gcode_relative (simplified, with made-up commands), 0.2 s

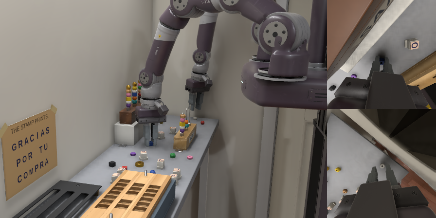R 331 -399 56, 9 -10 -99, -73 -69 0, 26. L 441 -13 13, 0 -1 -100, -88 -48 0, 13. Base. Camera 183 1201 424, 17 -96 -23, -98 -18 2

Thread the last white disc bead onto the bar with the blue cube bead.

T2 G91 G1 X-0.9 Y-1.0 Z23.4 A0.0 B0.0 C0.0 S9.6
